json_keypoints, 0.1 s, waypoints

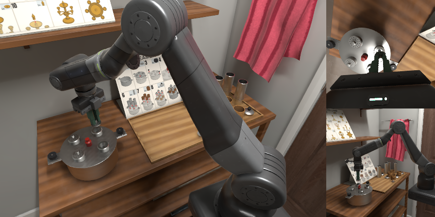R 516 372 175, 0 0 -100, 60 -80 0, 12. Base. Camera -124 322 703, 73 -27 -63, -35 -94 -1
{"arm": {"points": [516.7, 372.0, 295.2, 506.8, 384.2, 175.2, 525.7, 358.9, 175.2]}, "base": [0.0, 0.0, 0.000]}

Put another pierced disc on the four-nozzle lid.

{"arm": {"points": [518.0, 376.5, 275.9, 510.0, 387.3, 155.9, 525.9, 366.1, 155.9]}, "base": [0.2, -0.2, 0.000]}
